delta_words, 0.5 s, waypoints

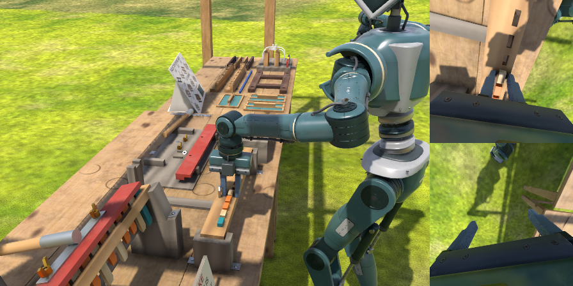R 623 437 1658, 1 100 0, -99 1 -13, 110. L 28 594 931, -1 100 0, 97 1 -23, 26. Base. Camera 703, -1 43 90, 100 3 0

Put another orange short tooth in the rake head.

R right 0 L up 26 away 7 ccw 1 close 1 B500500500
